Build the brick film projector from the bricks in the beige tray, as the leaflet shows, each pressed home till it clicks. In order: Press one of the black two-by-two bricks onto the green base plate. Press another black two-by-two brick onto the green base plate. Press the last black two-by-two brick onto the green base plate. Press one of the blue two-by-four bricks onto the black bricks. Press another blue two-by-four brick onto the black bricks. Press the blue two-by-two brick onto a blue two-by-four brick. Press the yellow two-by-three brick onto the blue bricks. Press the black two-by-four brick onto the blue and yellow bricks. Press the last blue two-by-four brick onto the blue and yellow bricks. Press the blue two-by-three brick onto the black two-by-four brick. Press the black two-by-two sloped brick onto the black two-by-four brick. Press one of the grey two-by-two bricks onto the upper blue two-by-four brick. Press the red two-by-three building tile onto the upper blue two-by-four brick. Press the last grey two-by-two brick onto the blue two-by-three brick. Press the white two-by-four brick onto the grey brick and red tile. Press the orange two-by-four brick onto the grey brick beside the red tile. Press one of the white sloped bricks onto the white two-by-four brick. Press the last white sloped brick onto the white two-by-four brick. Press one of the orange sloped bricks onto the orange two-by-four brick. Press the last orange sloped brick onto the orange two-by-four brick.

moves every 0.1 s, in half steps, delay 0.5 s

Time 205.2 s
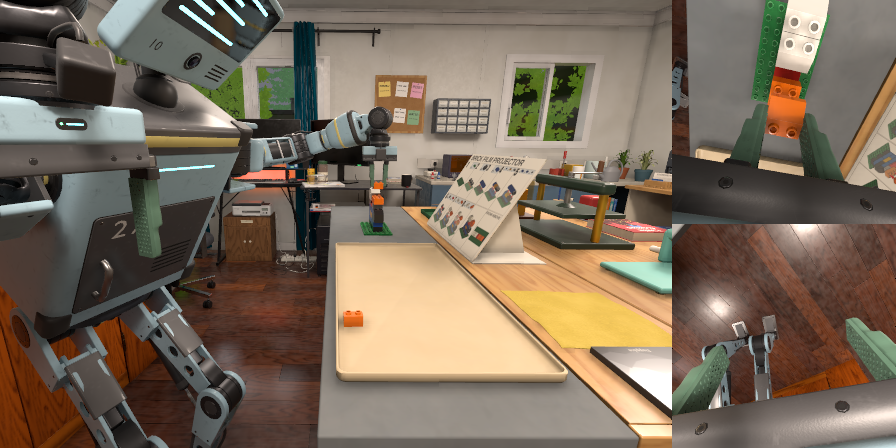C514 R450526308500600500460500409110e385489270 L537534523501600499600499501030e467505542

L501512498
L501510498
L500508500
L500506500
hold
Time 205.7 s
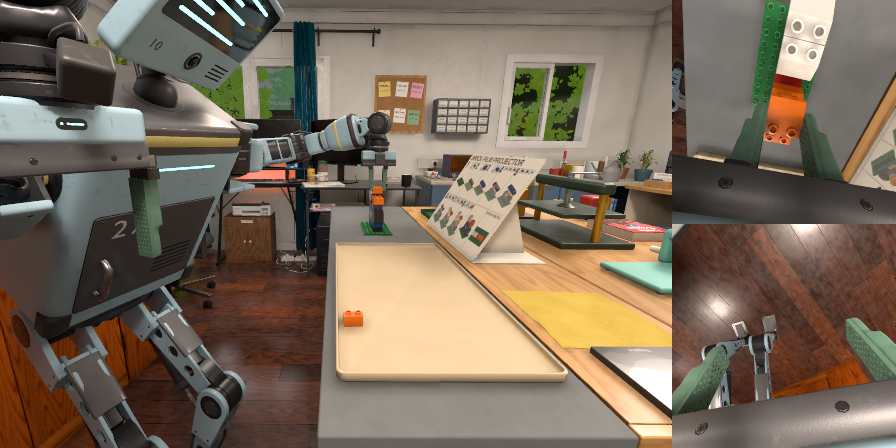C514 R450526308500600500460500409110e385489270 L537539523501600500600499501030e465505543

hold
L500512500
L500522500
L502524501
L502526501
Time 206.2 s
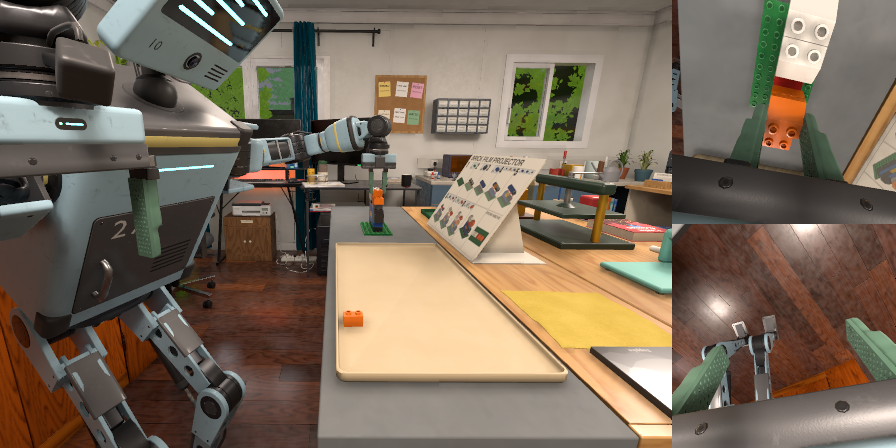C514 R450526308500600500460501409110e385489270 L537540523501600500600499501030e464505543

L502528501
hold
hold
L500512500
L500500500500500503515
L498496499
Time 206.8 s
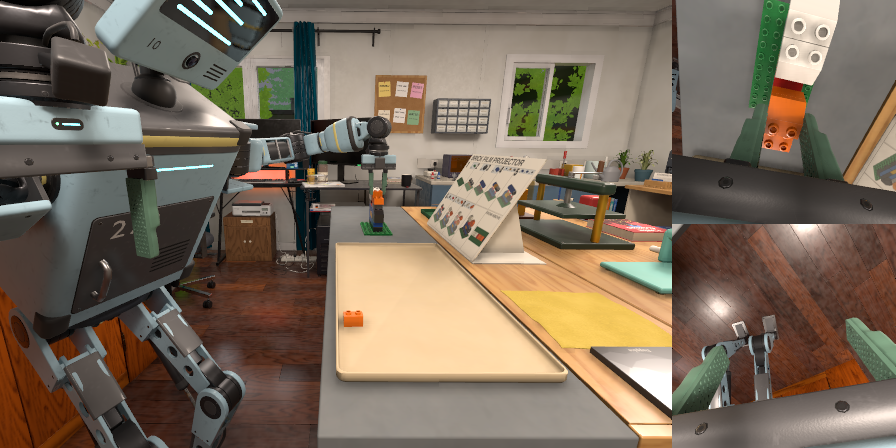C514 R450526308500600501460501409110e385489270 L537541523501600500600499501030e464505543

L498494499500500500500
hold
hold
hold
L500486500
L500470497
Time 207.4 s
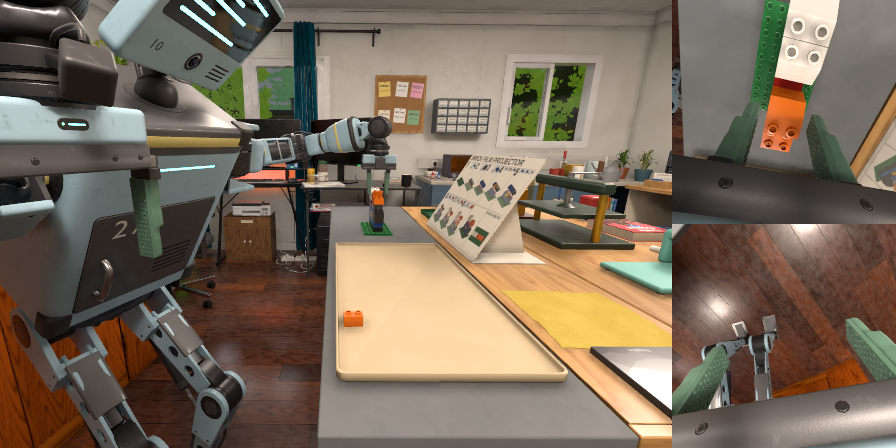C514 R450526308500600500460500409110e385489270 L537541523500600500600500501045e464505543

L497462478
L492466455
L487480426
L482496404
L480508393
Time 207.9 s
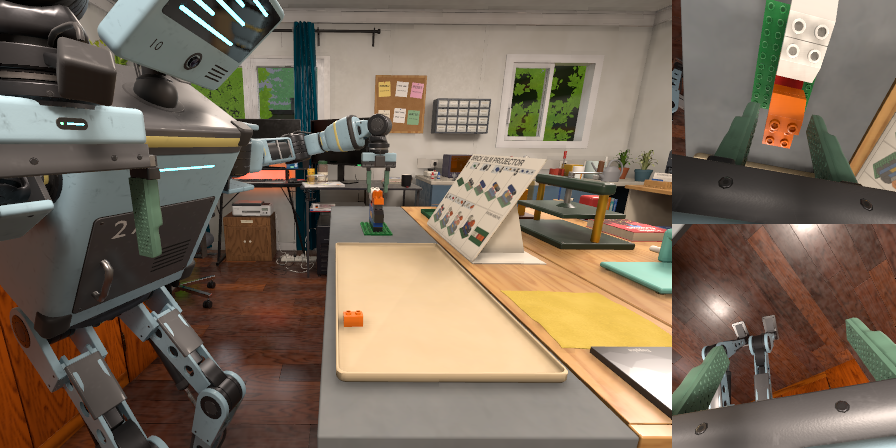C514 R450526308500600500460500409110e385489270 L537537523500600500600500501045e465505543

L480516393
L479520394499498502500e539502477
Re497496500 L479520394e541498474
L480522393e549502470
L480522393500500500500e553504463
